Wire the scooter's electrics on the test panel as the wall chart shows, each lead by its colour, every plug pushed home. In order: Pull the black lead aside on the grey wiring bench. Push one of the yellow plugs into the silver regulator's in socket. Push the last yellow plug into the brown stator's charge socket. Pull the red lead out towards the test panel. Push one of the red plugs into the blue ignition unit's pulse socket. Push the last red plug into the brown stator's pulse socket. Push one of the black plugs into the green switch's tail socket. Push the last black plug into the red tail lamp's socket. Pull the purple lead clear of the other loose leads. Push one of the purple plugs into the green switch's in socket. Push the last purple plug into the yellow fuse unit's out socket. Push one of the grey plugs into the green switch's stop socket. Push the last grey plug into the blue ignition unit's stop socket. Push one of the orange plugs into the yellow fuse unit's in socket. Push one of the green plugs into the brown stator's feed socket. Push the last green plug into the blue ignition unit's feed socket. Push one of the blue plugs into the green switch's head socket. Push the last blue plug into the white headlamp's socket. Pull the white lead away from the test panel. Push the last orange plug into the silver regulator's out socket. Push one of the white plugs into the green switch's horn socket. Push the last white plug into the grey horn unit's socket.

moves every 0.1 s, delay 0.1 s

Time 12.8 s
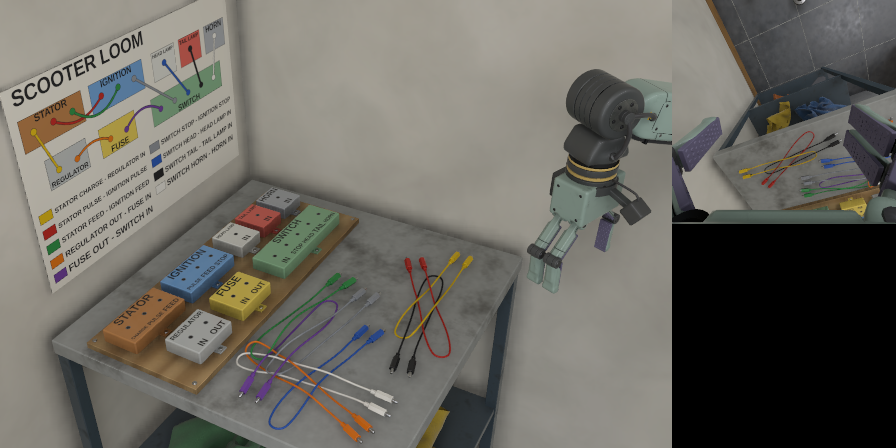C533 R581665472500600500422500437120e661634500

hold
B502502501
B507507505
B514515509
B522522514
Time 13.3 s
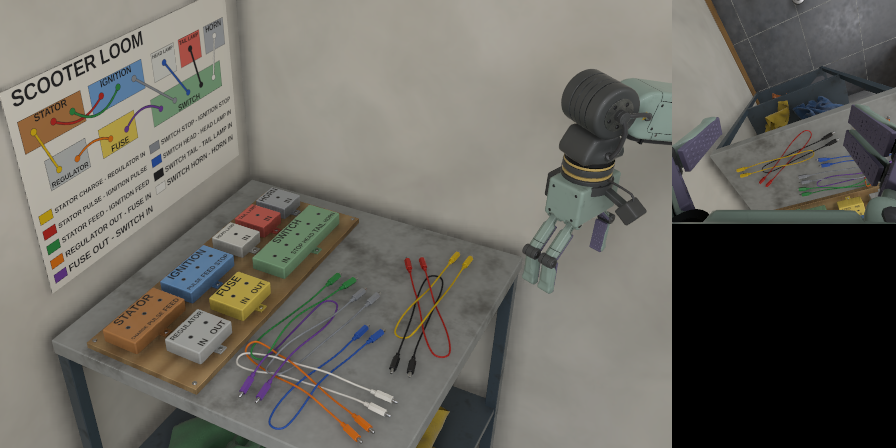C533 R578664471500600500423500436120e659634500

B528528518
B533534521
B535537523
B538540525
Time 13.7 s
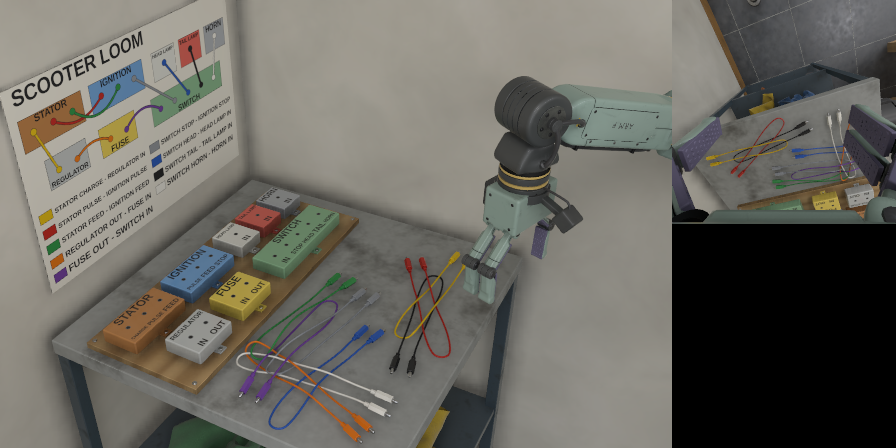C533 R554665466500600500427500432120e637634499

B539541525
B537539524
B535536523
B532533521
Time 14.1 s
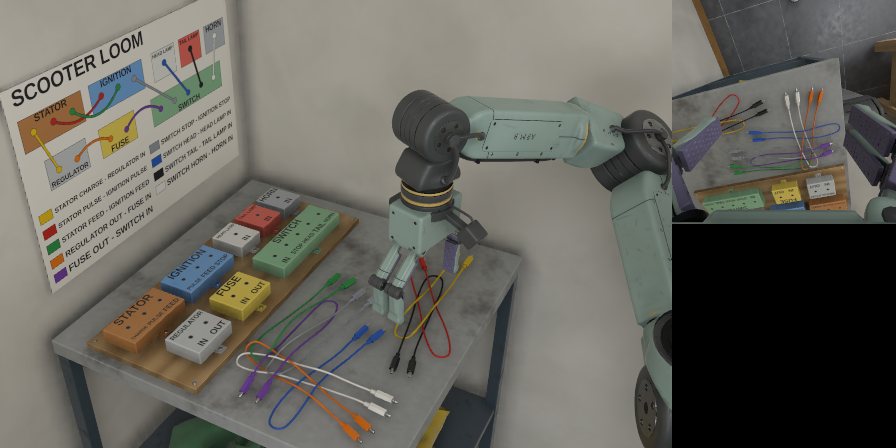C533 R523665457500600500432500427120e603634496

B528529518
B522522514
B515516510
B509509506
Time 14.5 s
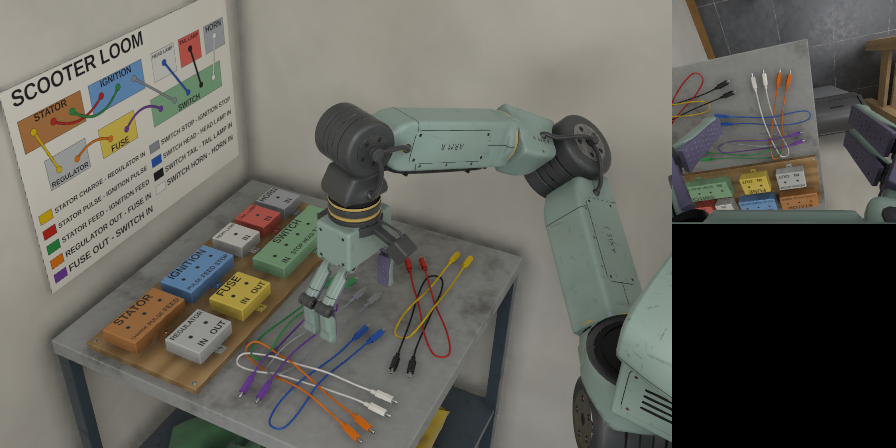C533 R503665450500600500436500423120e579634493

hold
hold
hold
hold
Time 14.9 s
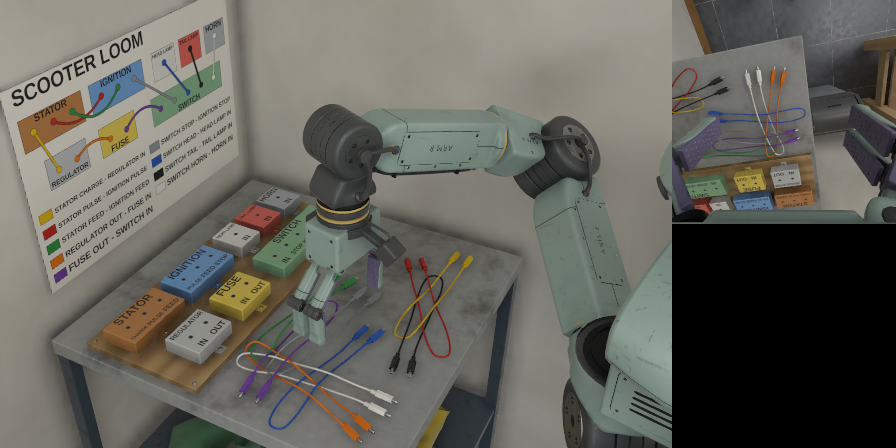C533 R501665449500600500436500423120e575634492

hold
hold
R505503513500507500460
R511507527500514500460
R516510538500520500460
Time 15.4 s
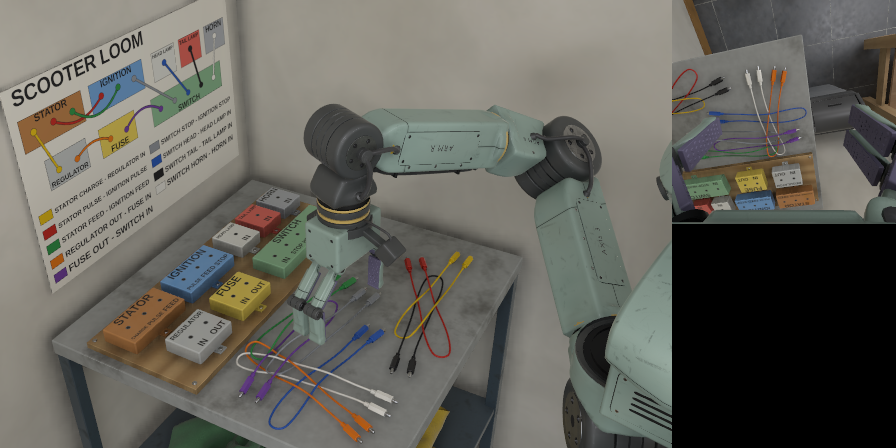C533 R502665451500600500433500425120e576634492

R517511543501525500460
R518512545501528499460e536502498
R518513545501529499460
R518515545502530500460
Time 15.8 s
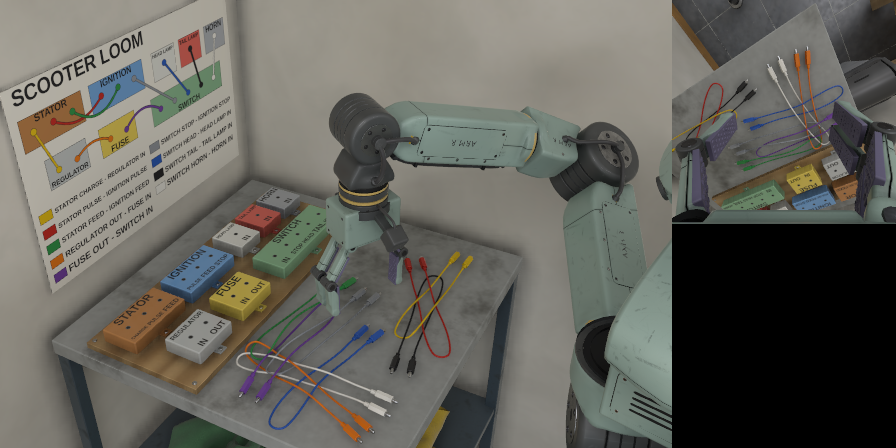C533 R509670469500600500412501453092e591637494

R517516544502529500460
R517518543501529500460
R517520543501529501460
R516523540502528501462
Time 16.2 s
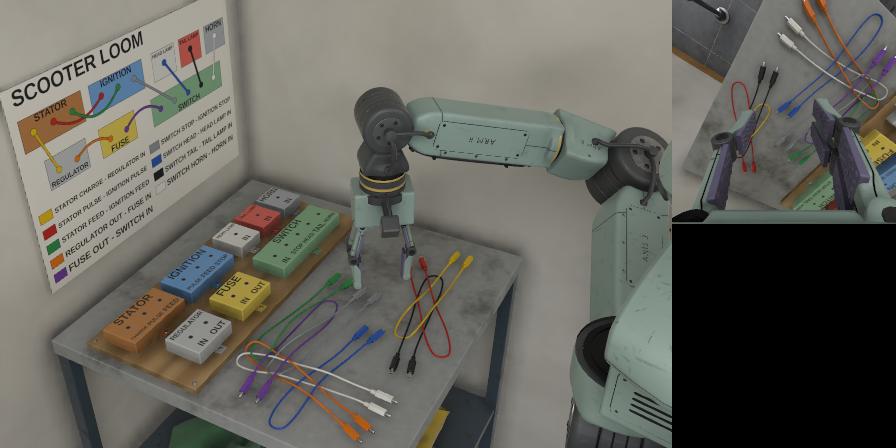C533 R516677489501600501400501497055e603639492

R515524537502525500500e516503496
R513524532501521500500
R510521526501517500500
R507518519501510500500
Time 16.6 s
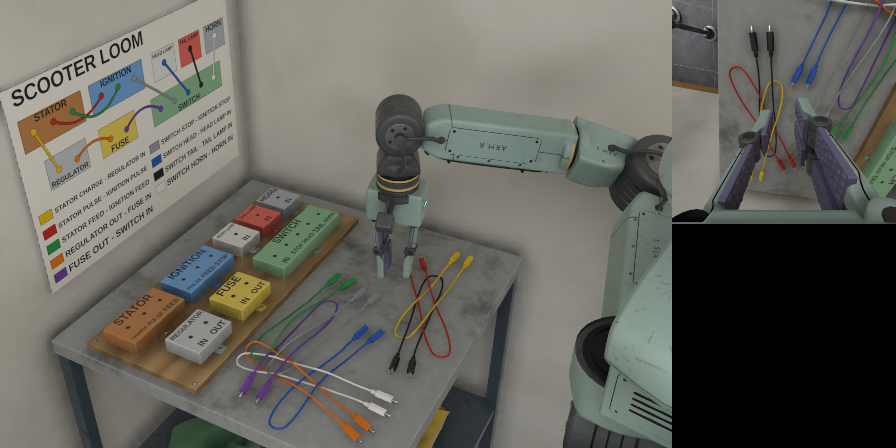C533 R523688505501600502406501535019e610642491

R505514513
R503507506
R501502502
hold
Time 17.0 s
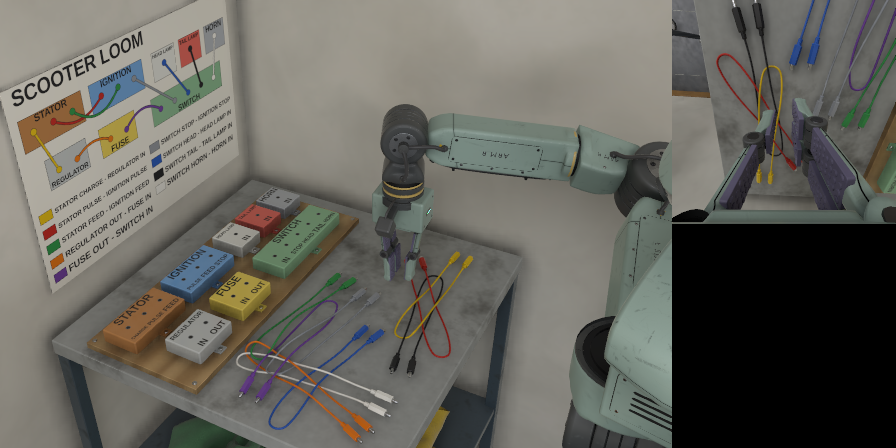C533 R525694511502600503410500543017e612644492

hold
R499511497500499501497
R498522494499498501500
R498527492498497501500
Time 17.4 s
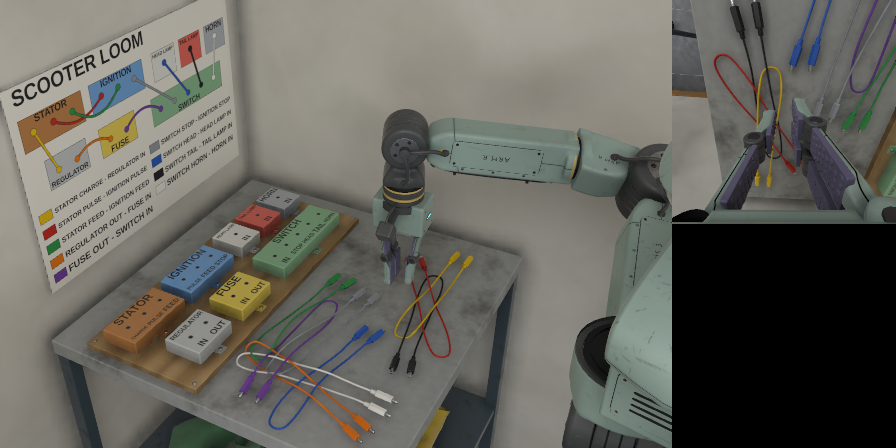C533 R525697510501600503409500542014e613645492

R498525493498497501500
R499521495
R499516497
R499508498
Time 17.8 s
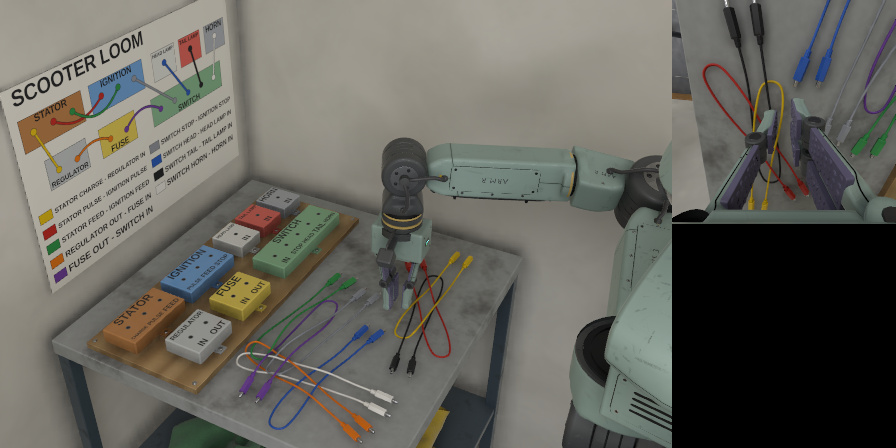C533 R524707508500600501408500539014e614651494

hold
R500500500
hold
R500502500
R501509500499502500500
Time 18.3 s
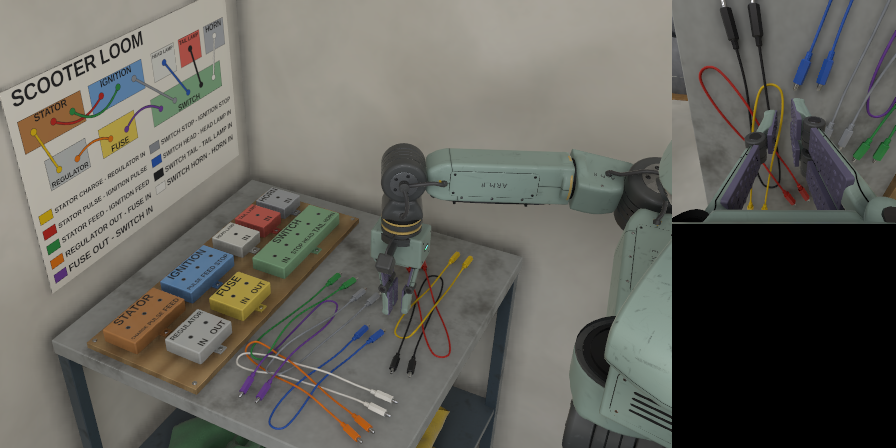C533 R524709507500600501408500539014e614652494

R501516500499504500500
R501515501500503500500
R501511500
hold
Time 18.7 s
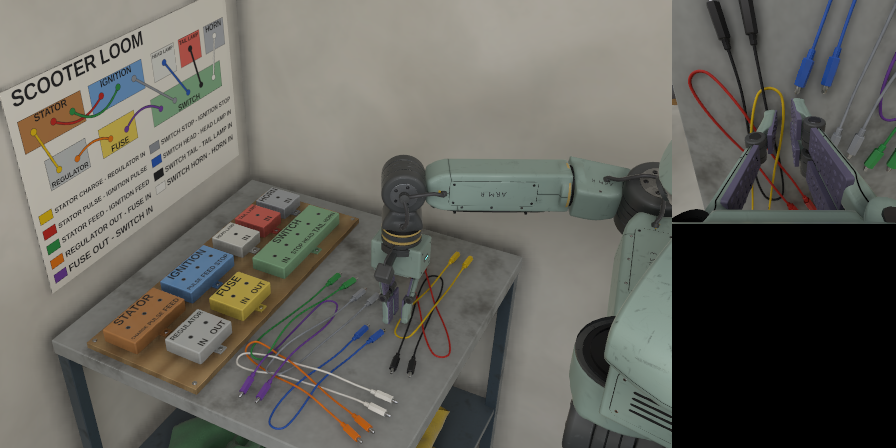C533 R525714508500600500410500543014e614654495

R500501500
hold
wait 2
R500502500
R500503500
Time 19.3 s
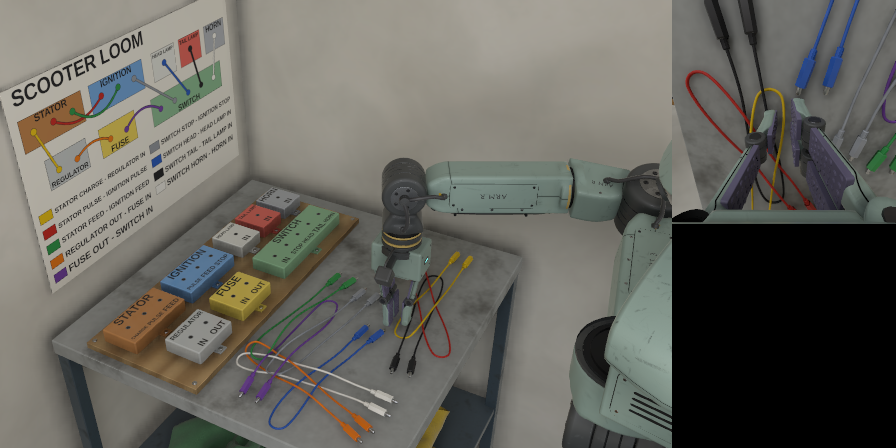C533 R525715508500600500410500543014e614655495

R500504500
R500504500
R500503500500501501500
R500503500
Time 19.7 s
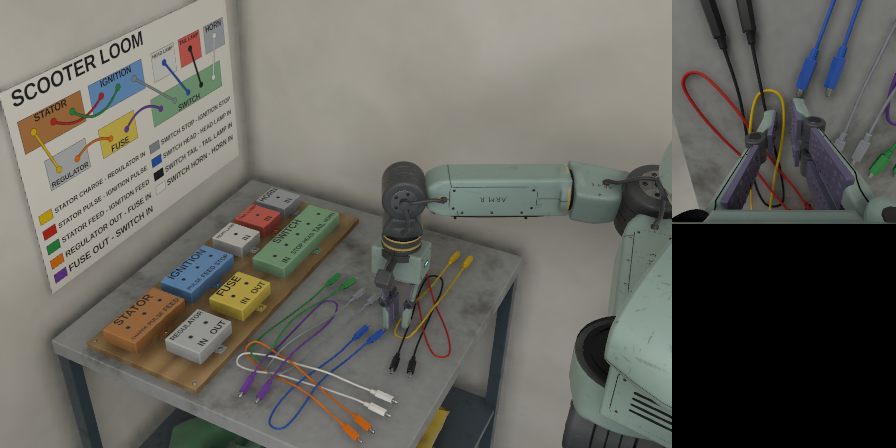C533 R525717508500600500410500543014e614655495

R500503500500500500500
R500504500
R500500500
hold
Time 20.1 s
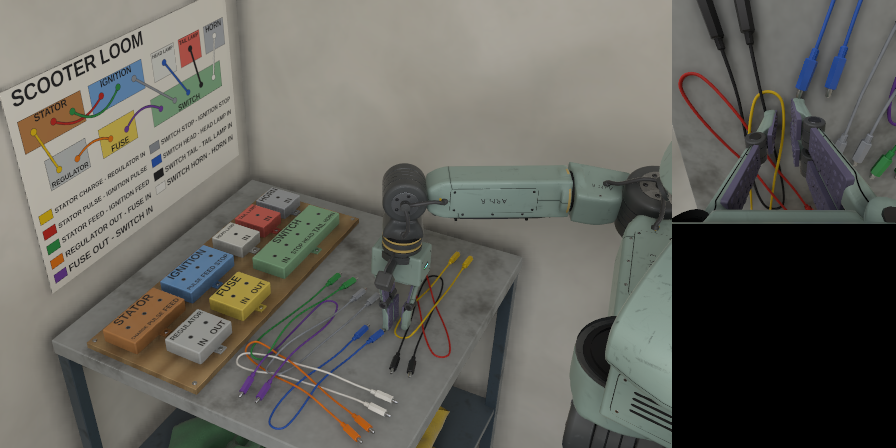C533 R525717508500600500410500543014e614656495

hold
hold
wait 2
R500500500500500500486
hold
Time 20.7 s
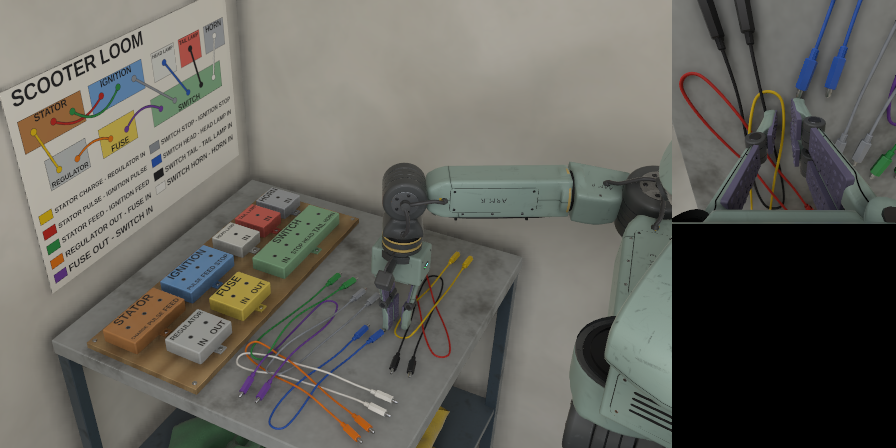C533 R525717508500600500410500543014e614656495

hold
hold
hold
hold
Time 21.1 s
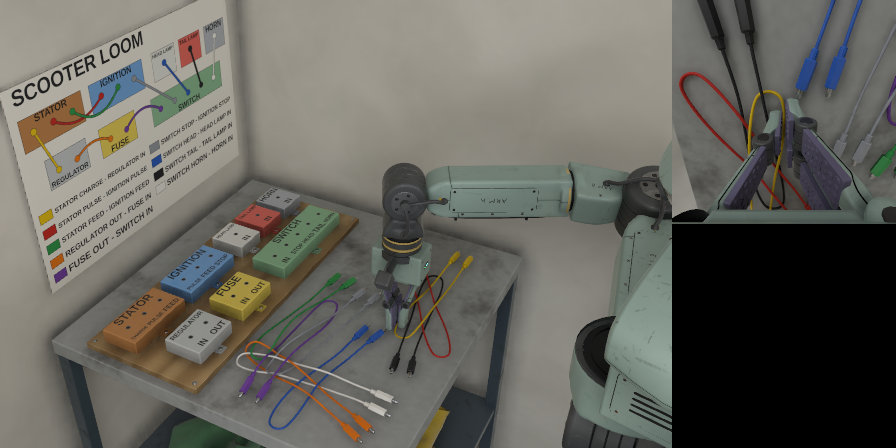C533 R525717508500600500410500543002e614656495

hold
R500484500
R501468500
R502455500501500504500
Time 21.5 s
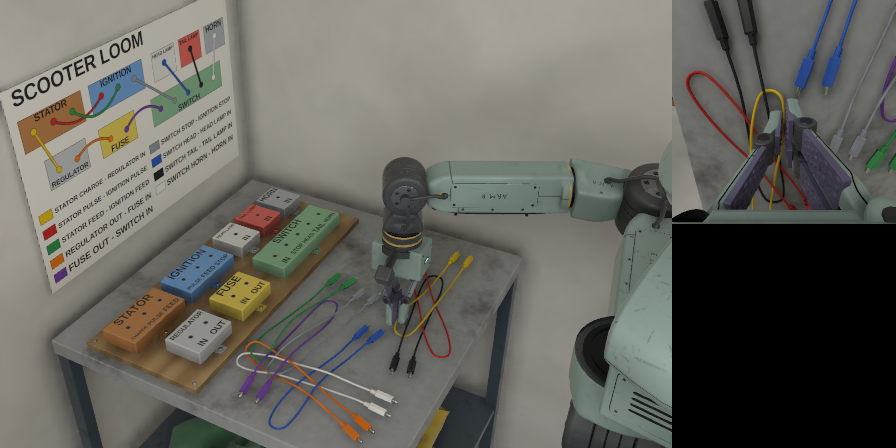C533 R525713508500600500410500543002e614654495

R503449501502500507500
R504448502502500509500
R504448502502500510500
R505447503502500511500
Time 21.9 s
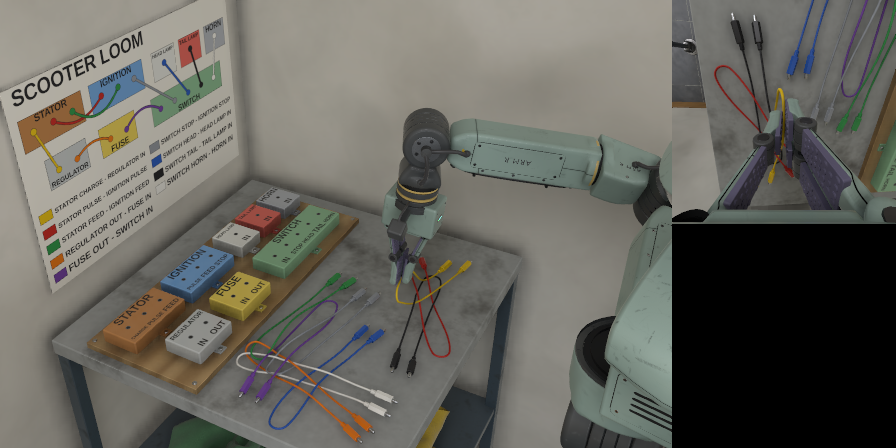C533 R526691508488599503411488543002e619648490

R506448503503500511500
R506448503503500511500
R506447503503500512500
R506447504503500512500
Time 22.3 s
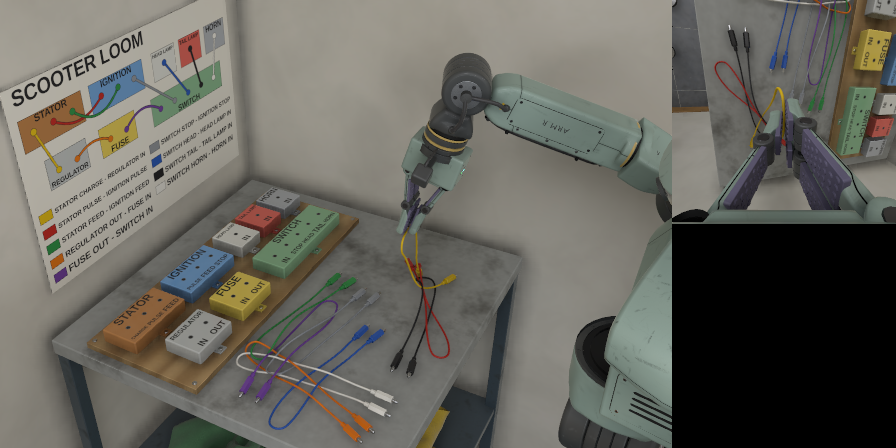C533 R529667509472596507414471542002e626645485

R506446504503500512500
R506448503502500511500e505491492
R506449504503500511500e503489492
R505453504503500510500
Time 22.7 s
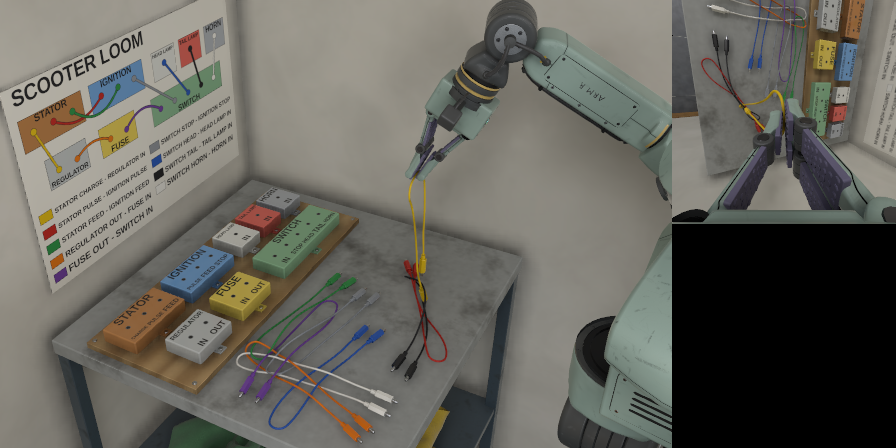C533 R531644511455589511420455541002e629642482

R504460503502500508500
R503469502501500506500e494498503
R502478501501500504500e492504508
R501490501e494504507
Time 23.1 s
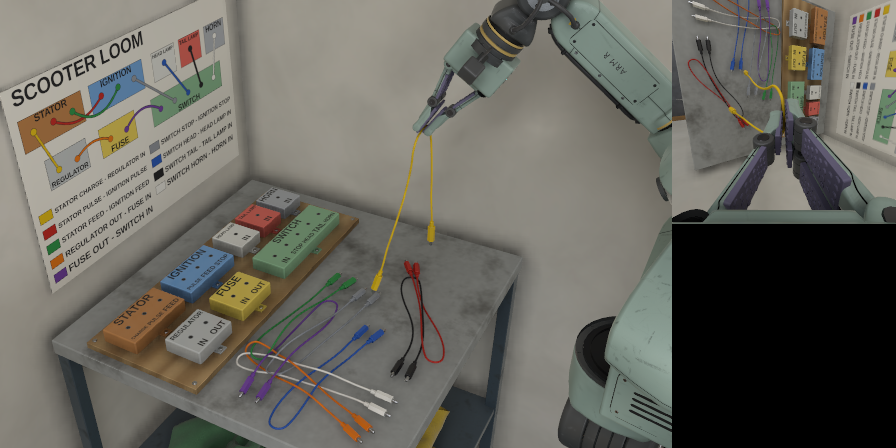C533 R533627512446583513426445539002e628639481

hold
hold
hold
hold
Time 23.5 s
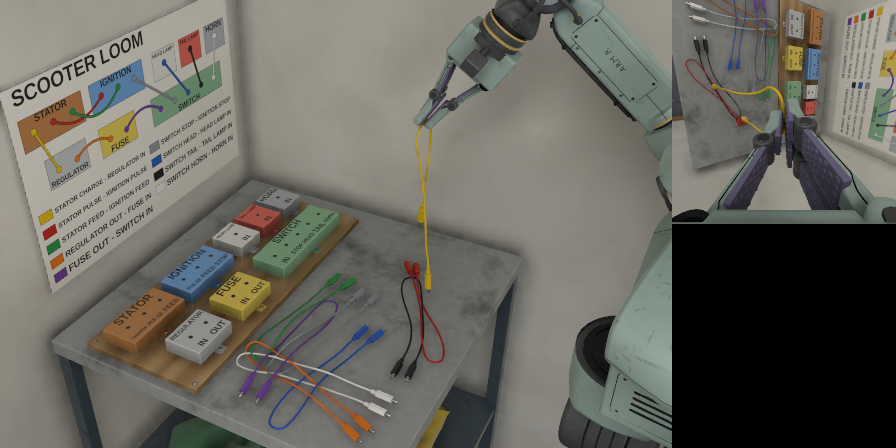C533 R533626512445582513426445539002e627640482

hold
hold
hold
hold
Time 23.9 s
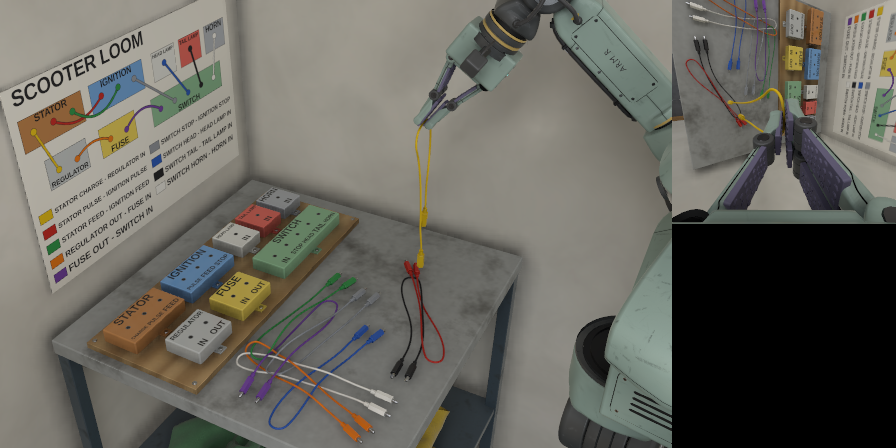C533 R533626512445583513426445539002e627640482

hold
hold
hold
hold
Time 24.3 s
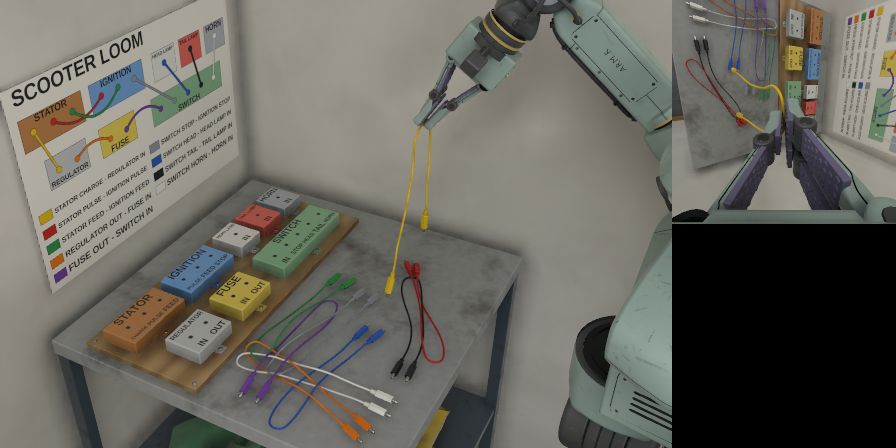C533 R533626512445583513426445539002e627640482

hold
hold
hold
hold
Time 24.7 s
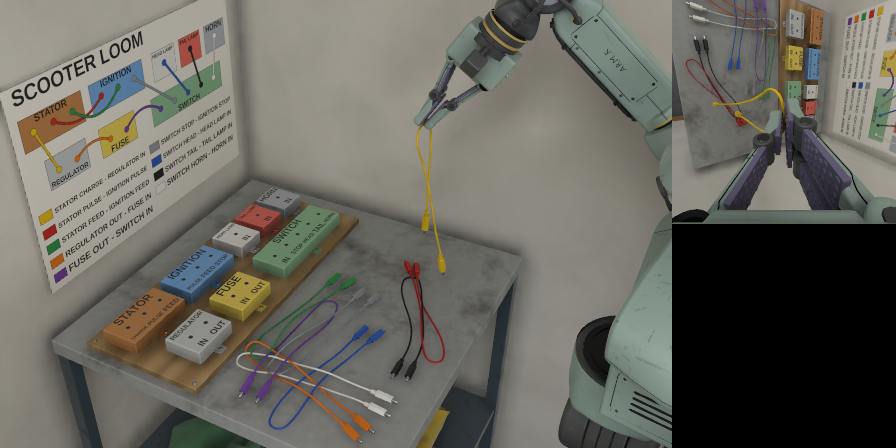C533 R533626512445583513426445539002e627640482

hold
hold
hold
hold
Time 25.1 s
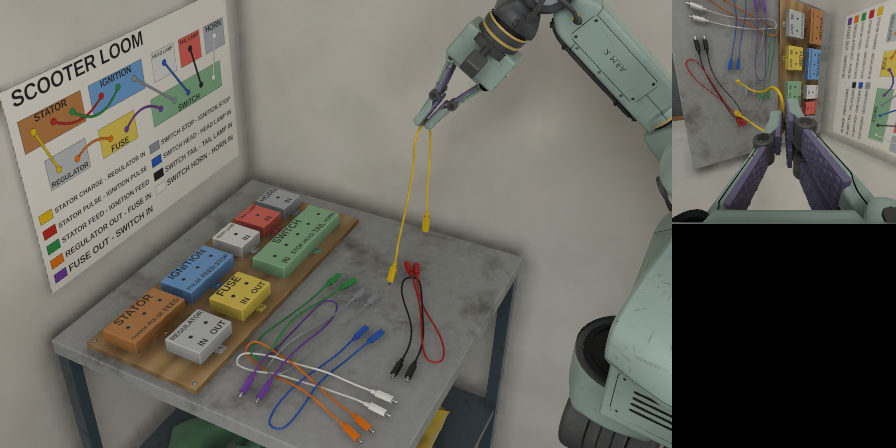C533 R533626512445583513426445539002e627640482

hold
hold
hold
hold
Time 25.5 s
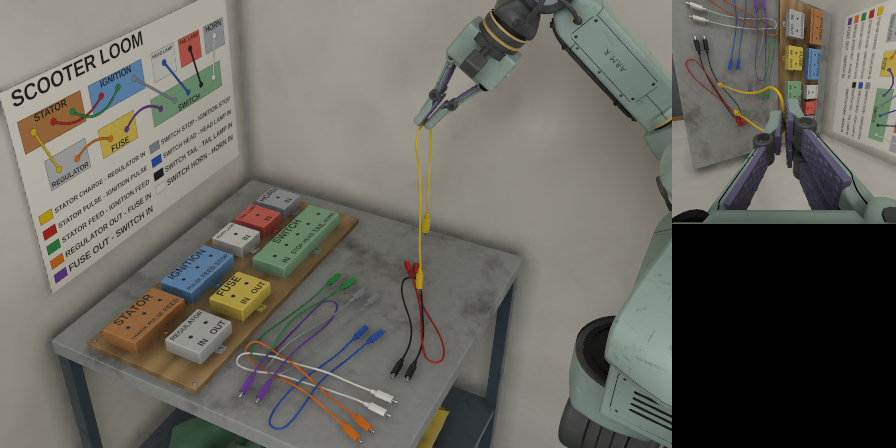C533 R533626512445583513426445539002e627640482

hold
hold
hold
hold
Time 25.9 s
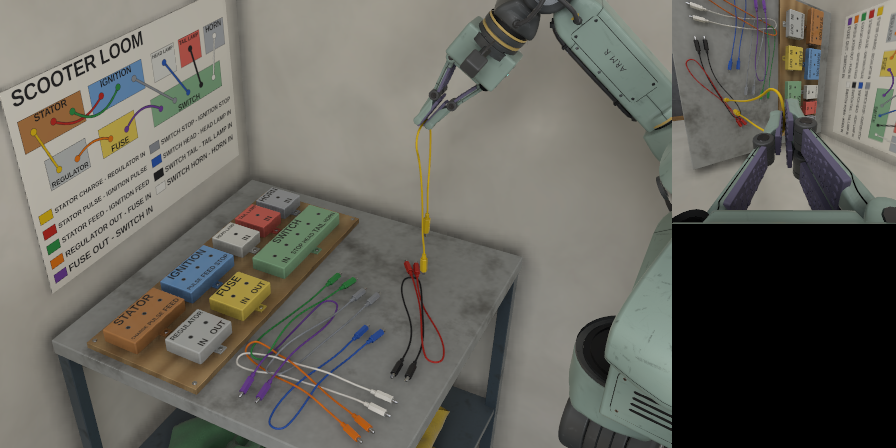C533 R533626512445583513426445539002e627640482

hold
hold
hold
hold
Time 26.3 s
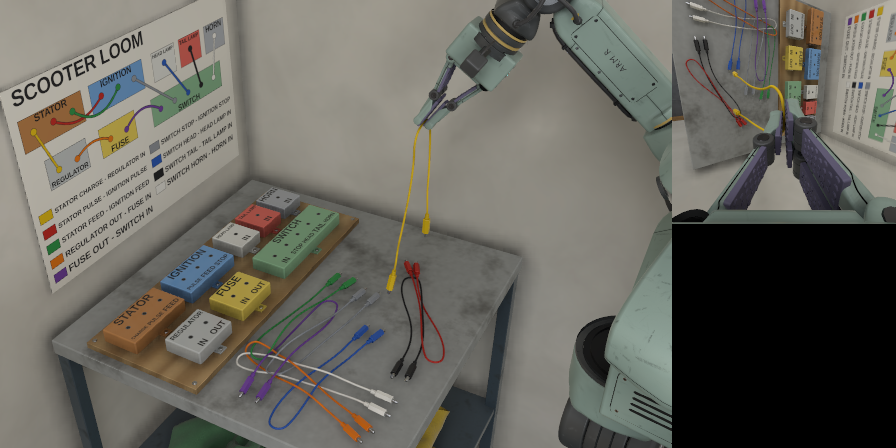C533 R533626512445583513426445539002e627640482

hold
hold
hold
hold
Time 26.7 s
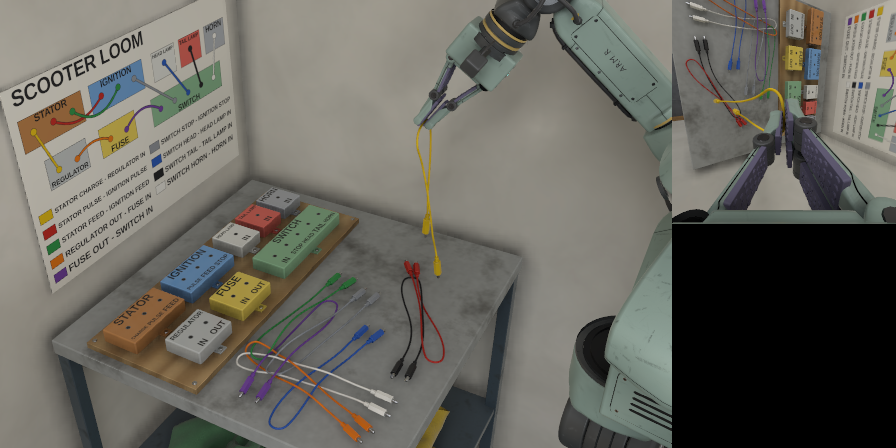C533 R533626512445583513426445539002e627640482

hold
hold
hold
hold
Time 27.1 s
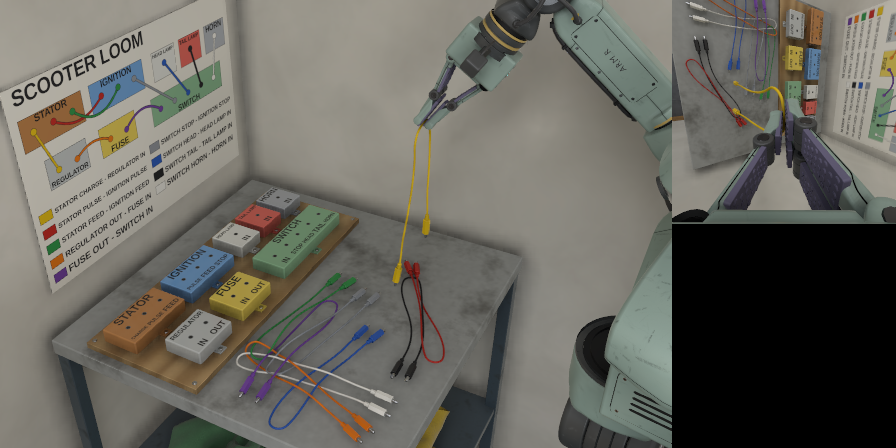C533 R533626512445583513426445539002e627640482

hold
hold
hold
hold
